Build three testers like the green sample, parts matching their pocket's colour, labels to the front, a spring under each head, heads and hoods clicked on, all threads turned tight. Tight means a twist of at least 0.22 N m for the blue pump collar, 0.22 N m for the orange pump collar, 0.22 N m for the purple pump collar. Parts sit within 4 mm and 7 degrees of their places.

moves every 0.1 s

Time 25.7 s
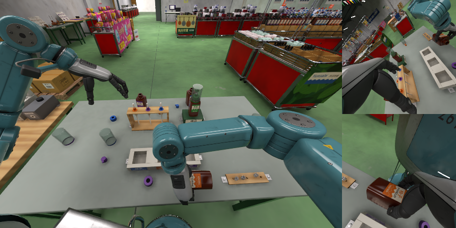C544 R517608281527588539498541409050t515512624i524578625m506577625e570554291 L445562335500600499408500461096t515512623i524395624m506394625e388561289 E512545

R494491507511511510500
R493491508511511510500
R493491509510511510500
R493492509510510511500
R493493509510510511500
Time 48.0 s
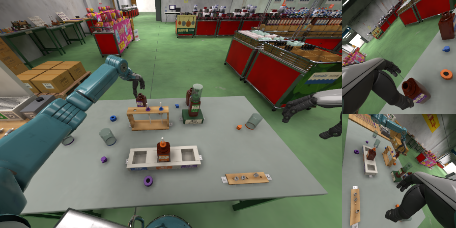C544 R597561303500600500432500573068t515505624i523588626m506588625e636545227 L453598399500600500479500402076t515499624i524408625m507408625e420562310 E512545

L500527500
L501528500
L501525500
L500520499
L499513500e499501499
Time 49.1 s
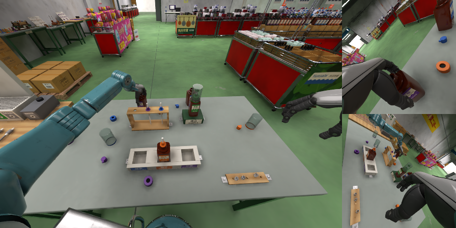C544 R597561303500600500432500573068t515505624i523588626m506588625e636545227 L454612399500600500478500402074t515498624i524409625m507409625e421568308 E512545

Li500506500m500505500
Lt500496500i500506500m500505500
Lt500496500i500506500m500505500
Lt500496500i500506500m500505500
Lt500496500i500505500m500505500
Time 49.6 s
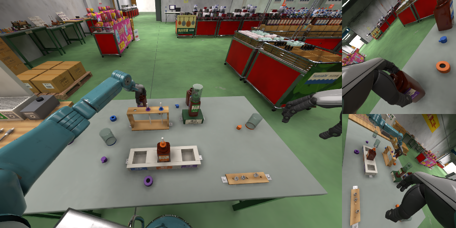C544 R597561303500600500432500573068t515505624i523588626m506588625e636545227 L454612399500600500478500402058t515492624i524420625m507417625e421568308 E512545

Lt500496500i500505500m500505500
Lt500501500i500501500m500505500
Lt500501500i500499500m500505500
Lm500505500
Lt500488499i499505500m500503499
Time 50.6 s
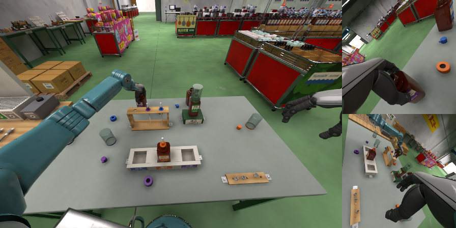C544 R597561303500600500432500573068t515505624i523588626m506588625e636545227 L454610399500600500478500402050t515488624i524423625m506423625e420567308 E512545

L500480500
L500482500
hold
L500498500
hold
hold
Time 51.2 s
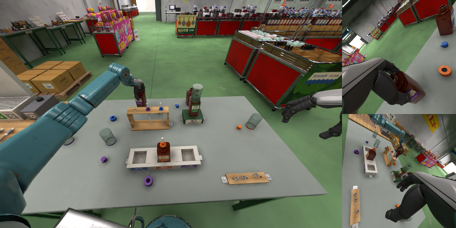C544 R597561303500600500432500573068t515505624i523588626m506588625e636545227 L454604399500600500478500402050t515489624i523423625m506424625e420565309 E512545

L500489500
L501475499500499500500
L503461496500498500500
L505453493500497500500
L509449488500497500500
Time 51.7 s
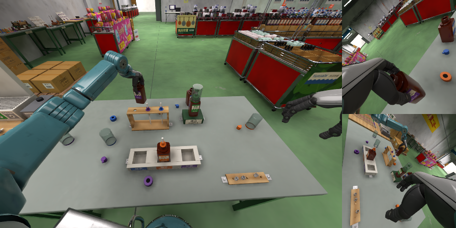C544 R597561303500600500432500573068t515505624i523588626m506588625e636545227 L455589397500600501481501402050t515489624i523423625m506424625e419559310 E512545

L514450483499497500500
L519455477499497500500
L523460471500498500500
L526467466500498500500
L529473463500497499500e503492503
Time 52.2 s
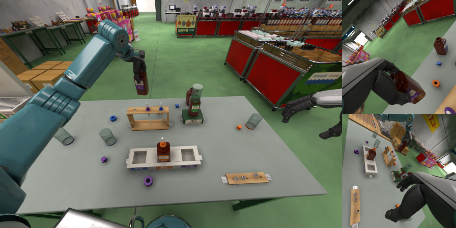C544 R597561303500600500432500573068t515505624i523588626m506588625e636545227 L465565384500600501486501401050t515489624i523423625m506424625e419553312 E512545

L532480460499497499500
L533487458499497500500
L534493458e511497504
L535498457499498500500e507489504
L535503457499497499500e506483504
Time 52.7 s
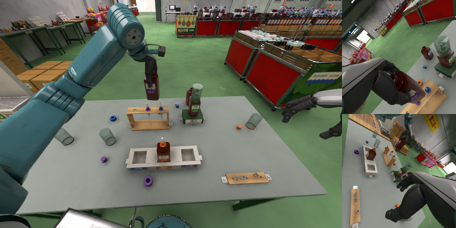C544 R597561303500600500432500573068t515505624i523588626m506588625e636545227 L483559361500600501491501400050t515489624i523423625m506424625e423549314 E512545

L534506457499497499500e508481504
L534511457499498500500e510480504
L534514458499498500500e516480505
L532517459499497499500e520479504
L532520460499497499500e523480504
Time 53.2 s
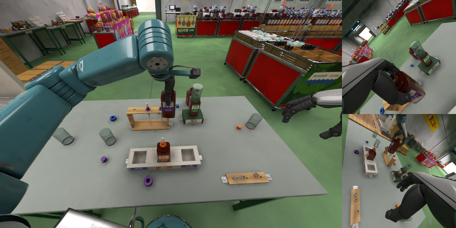C544 R597561303500600500432500573068t515505624i523588626m506588625e636545227 L501565338501600501496501400050t515489624i523423625m506424625e430539316 E512545

L531524461500497499500e527480503
L530528462500497500500e531483502
L527531465499497500500e535482499
L525535468499498499500e535483497
L521540474499498499500e533495497
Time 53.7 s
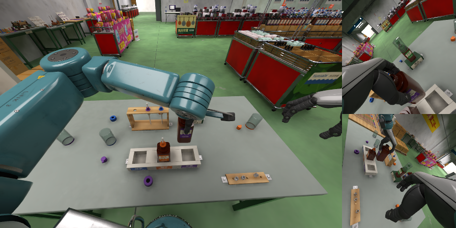C544 R597561303500600500432500573068t515505624i523588626m506588625e636545227 L517581319501600501501501400050t515489624i523423625m506424625e447529317 E512545

L516541479500497499500e529512498
L510535487e520519499
L505526494500499500500
L501514498
hold
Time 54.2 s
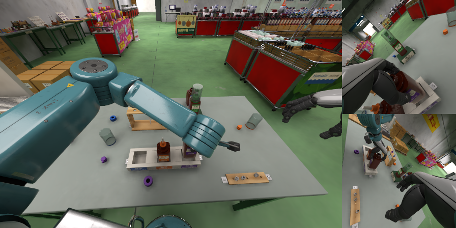C544 R597561303500600500432500573068t515505624i523588626m506588625e636545227 L522597312501600501504501400050t515489624i523423625m506424625e457535316 E512545

L500500500
Lt501469494
hold
L500503500
L500507500
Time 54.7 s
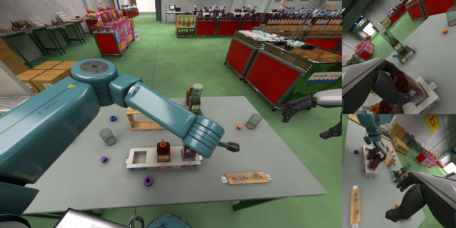C544 R597561303500600500432500573068t515505624i523588626m506588625e636545227 L522598312501600501504501400050t514489624i523424625m506424625e457536316 E512545

L500508500
L500508500499501500500
L500507500
L499507501500500500500
L500511500
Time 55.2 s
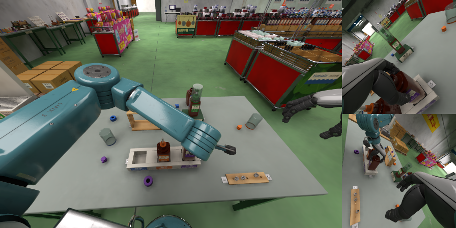C544 R597561303500600500432500573068t515505624i523588626m506588625e636545227 L522603312501600500504500400050t514489624i523424625m506424625e457538316 E512545

L500516500
L500517500
L500515500
L500510500e503503499
L500505500
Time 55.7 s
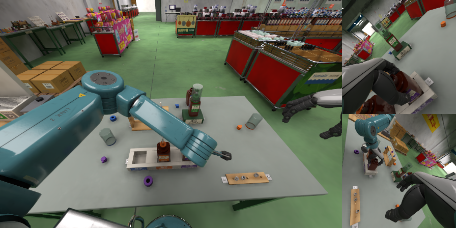C544 R597561303500600500432500573068t515505624i523588626m506588625e636545227 L522610312501600501504501400050t514489624i523424625m506424625e458543316 E512545

L500502500
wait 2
Lt501484498i500508499m500508498
Lt500499500i500500501m500501500
Lt500501500i500499500m500499500
Lt500501500i500498500m500498500
Lt500501500i500498499m500498500
Lt500502500i500497500m500497500
Lt501507500i500491500m500491500
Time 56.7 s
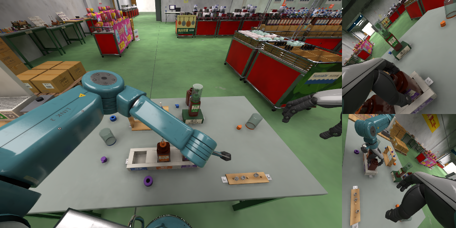C544 R597561303500600500432500573068t515505624i523588626m506588625e636545227 L522610312501600500504500400058t514492624i523420625m506420626e458543316 E512545

Lt501505500m500491500
Lt501502500i500494500
hold
L500494500t500499500
L500483500t500499500
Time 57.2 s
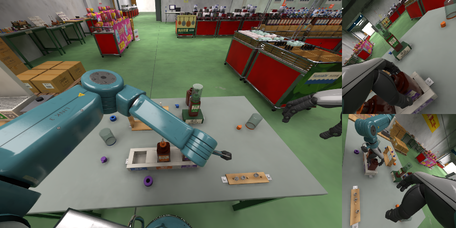C544 R597561303500600500432500573068t515505624i523588626m506588625e636545227 L522608312501600500504500400069t515495624i524412626m506412625e458542316 E512545

L500471500
L500462500
L498457502500504500500t500494500i500505500m500506500e491472500
L495453505500510501500t500489500i500510500m500511500
L488454512500515501500t500488500i500511500m500512500
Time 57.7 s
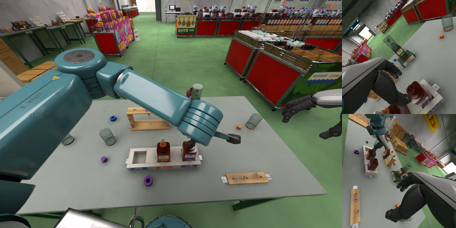C544 R597561303500600501432500573068t515505624i523588626m506588625e636545227 L520586314501600501494501400054t515488624i524419626m506419626e453530316 E512545

L480459521500518500500t500489500i500512500m500512500
L472467529500519500500t500490500i500512500m500512500
L466475534500519500500t500491500i500506500m500506500
L463484537500519500500t500502500i500501500m500501500e438500487
L462491539500518500500t500494499i500505499m500505499
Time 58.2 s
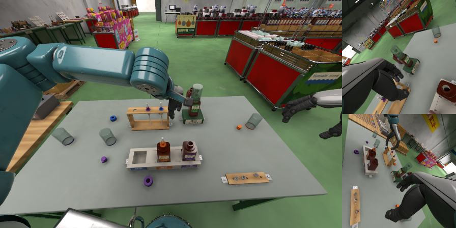C544 R597561303500600501432500573068t515505624i523588626m506588625e636545227 L503572331501600500460501408033t515478624i524430626m506430626e422524313 E512545

L462496540500518500500t500499500i500502500m500502500
L462500540500519501500t500495499i500503499m500503499
L462504540500519501500t501486496i499507498m500507497
L462507539500519500500t500498500i500501500m500501500
L462511538500519500500t501492498i500504499m500503499
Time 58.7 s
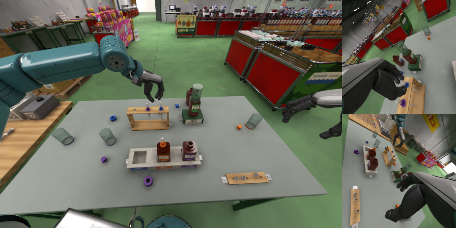C544 R597561303500600501432500573068t515505624i523588626m506588625e636545227 L483574352501600499431500428017t515469623i523436624m506437624e401531304 E512545

L464515537501519500500t499506502i501496501m500495502
L471517530501516501500
L480517520501512501500e499507500
L490513511501508500500t500503501
L496506504
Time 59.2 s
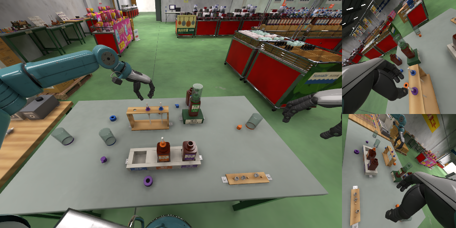C544 R597561303500600500432500573068t515505624i523588626m506588625e636545227 L471581364501600500417501445026t515473624i524433625m506433625e398536302 E512545

L499501500500501501500
L500500500
hold
hold
L500507499
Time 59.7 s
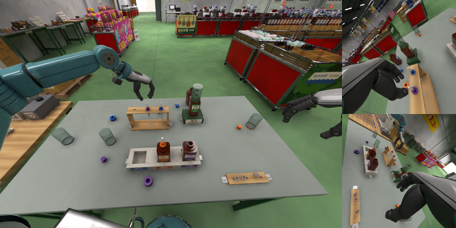C544 R597561303500600500432500573068t515505624i523588626m506588625e636545227 L471581364500600500416500445026t515474625i524433625m506432625e398537303 E512545

L500514499
L499522500
L500527500501500500500
L500528499
L500524499
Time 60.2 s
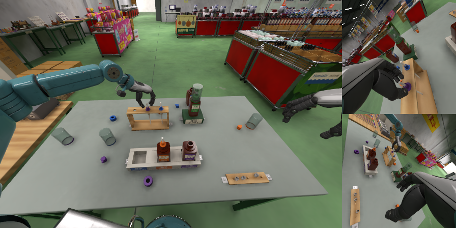C544 R597561303500600500432500573068t515505624i523588626m506588625e636545227 L471594364500600500416500445026t515474625i524433625m506432625e398541302 E512545

L500517500
L500510500
L500505500
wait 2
Lt500496500i500502500m500503500
Lt500494500i500504500m500505500
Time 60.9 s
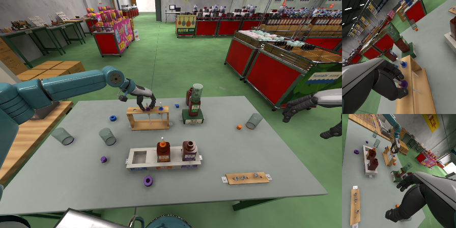C544 R597561303500600500432500573068t515505624i523588626m506588625e636545227 L471598364500600500416500445025t515473625i524434625m506433626e398544302 E512545

Lt500494500m500505500
Lt500495500i500504500m500506500
Lt500495500i500504500m500505500
Lt500495500i500504501m500506500
Lt500500499i500504500m500501499
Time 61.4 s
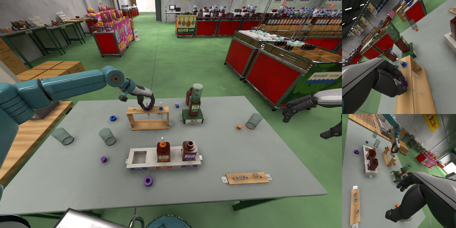C544 R597561303500600500432500573068t515505624i523588626m506588625e636545227 L471598364500600500416500445012t515466625i524440625m506440626e398544302 E512545

Lt500500499i500505500
Li500506500
Li500506500
Lt500497499i499501499m500501500
Lt501493498i499502498m500503499
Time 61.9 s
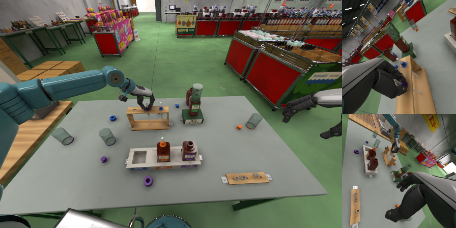C544 R597561303500600500432500573068t515505624i523588626m506588625e636545227 L471598364500600500416500445010t515467624i525445626m506441625e398544302 E512545

Lt501490498i498503498m500504499
L500495500t501492498
L500490500t501495499m500502499
L500483500t501495499i499506498
L500478500e500488500
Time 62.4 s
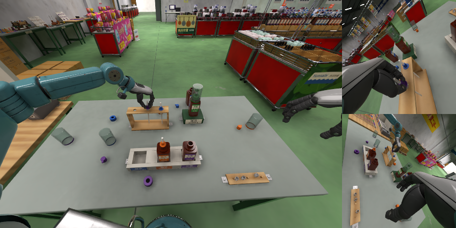C544 R597561303500600500432500573068t515505624i523588626m506588625e636545227 L471595364500600500416500445007t515464624i524443626m506442625e398542302 E512545

L500471500
L500466500t501494498
L500463500
R500500500 L500461500
L500463500
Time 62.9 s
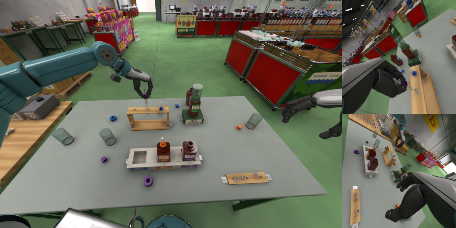C544 R597561303500600500432500573068t515505624i523588626m506588625e636545227 L471578364500600500416500445006t515464624i524443626m506443624e398535303 E512545

L500468500
L500474500e504488502
L500480500e503488501
L500489500
hold
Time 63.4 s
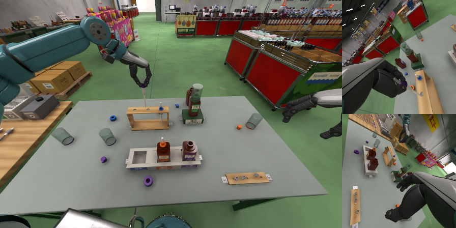C544 R597561303500600500432500573068t515505624i523588626m506588625e636545227 L471563364500600500416500445006t515464624i524443626m506443624e400530303 E512545

hold
hold
L507499493500502500500
L515497484500505500500
L524496475499507499500
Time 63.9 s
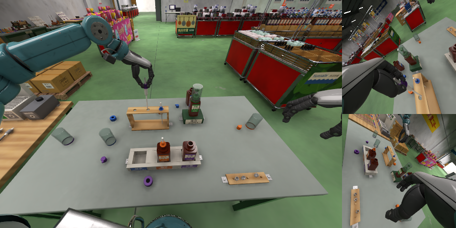C544 R597561303500600500432500573068t515505624i523588626m506588625e636545227 L475562359500600500414500449006t515464624i524443626m506443624e400529303 E512545

L530495469499509498500
L533495465499510498500
L534495464500510498500
L534495464500510498500e510493505
L534496464499510499500t501493498
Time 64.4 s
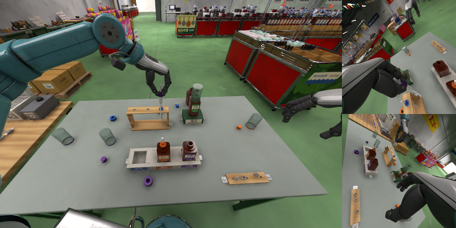C544 R597561303500600500432500573068t515505624i523588626m506588625e636545227 L493560340503600499406503466006t515464624i524443626m506443624e404528305 E512545

L535496463499510499500t501494498
L535497464500510498500
L534498464500511498500
L534500464500511498500
L533502465500510498500e522494508
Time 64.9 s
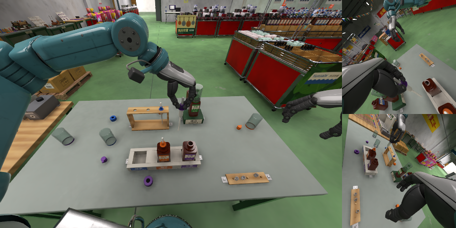C544 R597561303500600500432500573068t515505624i523588626m506588625e636545227 L512559321506600498401505485006t515464624i524443626m506443624e414526310 E512545

L530504468500509498500
L522507476500507498500
L514510485499505498500
L507507493
hold
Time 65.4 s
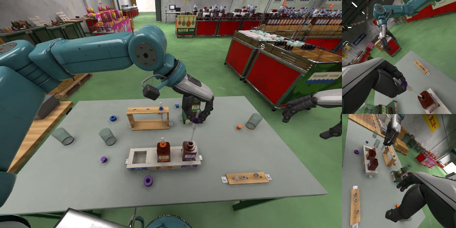C544 R597561303500600500432500573068t515505624i523588626m506588625e636545227 L521562311508600497400508494006t515464624i524443626m506443624e422526313 E512545

hold
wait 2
L499503501
L499506501501500500500
L499508500
L499507500
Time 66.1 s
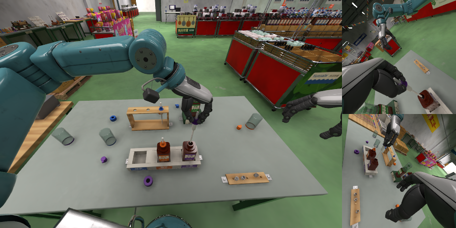C544 R597561303500600500432500573068t515505624i523588626m506588625e636545227 L521564312508600498400508494006t515464624i524443626m506443624e422527313 E512545

L499507500500500499500
L500508500
L500512500
L500518500
L500525500
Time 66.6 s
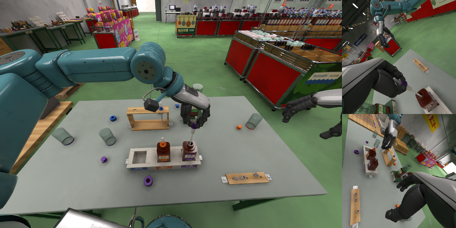C544 R597561303500600500432500573068t515505624i523588626m506588625e636545227 L521570312509600498401509494006t515464624i524443626m506443624e421531314 E512545

L500530500
L500532500
L500533500e499513500
L500532500
L500529500
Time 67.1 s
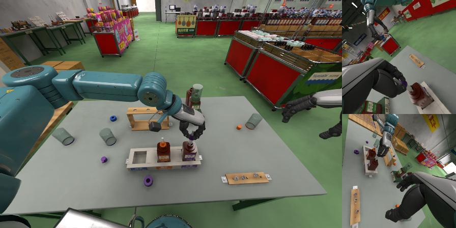C544 R597561303500600501432500573068t515505624i523588626m506588625e636545227 L521588312509600498401509494006t515464624i524443626m506443624e420539314 E512545

L500524500
L500518500
L500511500
L500506500
hold
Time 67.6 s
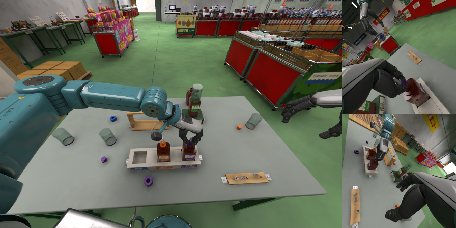C544 R597561303500600500432500573068t515505624i523588626m506588625e636545227 L521596312509600498401509494006t515464624i524444626m506443624e421544314 E512545

hold
Lt502496499i499504499
Lt501499500i500501500m500501500
Lt500501500i500499500m500499500
Lt500501500i500499500m500498500
Lt500502500i500498500m500498500
Lt500503500i500497500m500497500
Lt500507500i500492499m500494500
Lt500510500i500491499m500493500
Lm500494501
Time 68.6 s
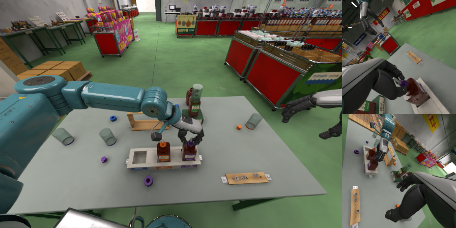C544 R597561303500600500432500573068t515505624i523588626m506588625e636545227 L521596312509600498401509494021t515472624i524436625m506436624e421544314 E512545

L500500500t500502501
L500498500
L500488500
L500477500
L500471500
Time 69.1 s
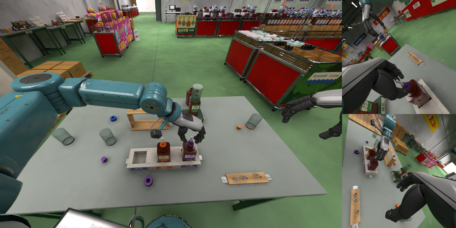C544 R597561303500600500432500573068t515505624i523588626m506588625e636545227 L521592312509600498401509494026t515474625i524432625m506433625e420542314 E512545

L498469501i499501500
L488472504500498501500
L477475507500496502500e478482492
L465477511500495501500
L456478514500494501500
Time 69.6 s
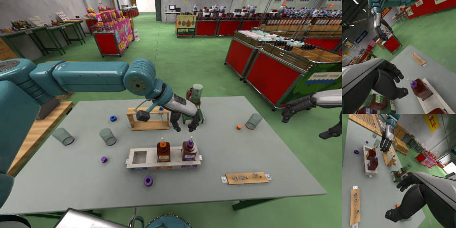C544 R597561303500600501432500573068t515505624i523588626m506588625e636545227 L512577315508600499401508489026t515474625i523433625m506433625e412534310 E512545

L451480516499494502500
L450481516499494502500
L450482516500493502500
L450483516500493502500
L450485516500494502500
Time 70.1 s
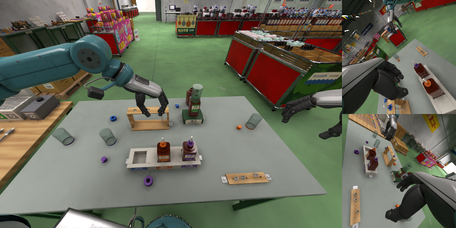C544 R597561303500600501432500573068t515505624i523588626m506588625e636545227 L484567323505600499403505477026t515474625i523433625m506433625e391533297 E512545

L449486517500494503500e474497473
L449487517499493503500
L449489516500493502500
L450492516500494502500
L453495515500494502500
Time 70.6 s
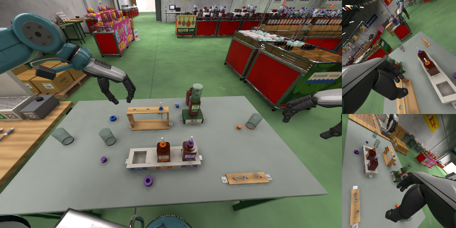C544 R597561303500600501432500573068t515505624i523588626m506588625e636545227 L457560332502600499406502466026t515474625i523433625m506433625e380533282 E512545

L464501512500495502500
L476506508500497502500
L489506504
hold
L500500500
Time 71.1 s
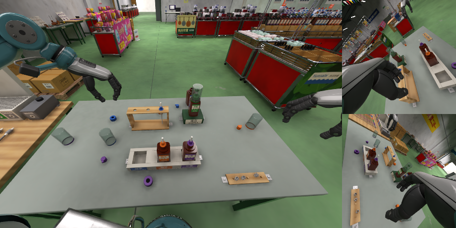C544 R597561303500600500432500573068t515505624i523588626m506588625e636545227 L445561335500600499408500461026t515474625i523433625m506433625e377534278 E512545

hold
hold
B500500506
B500500516
B500500527
B500499538
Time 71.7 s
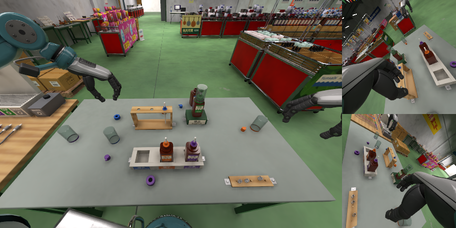C544 R597561303500600500432500573068t515505624i523588626m506588625e636545227 L445561335500600499408500461026t515474625i523433625m506433625e377534278 E512545

B499499548
B499499556
B499499563
B500499569
B500500573
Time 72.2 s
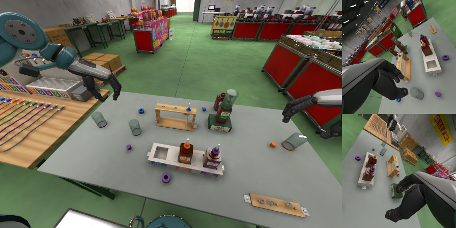C544 R597561303500600500432500573068t515505624i523588626m506588625e636545227 L445561335500600499408500461026t515474625i523433625m506433625e377534278 E512545

B499500575
B499499576
R500500499500500500500 B499499575
B499499573
R500500500 B500499568
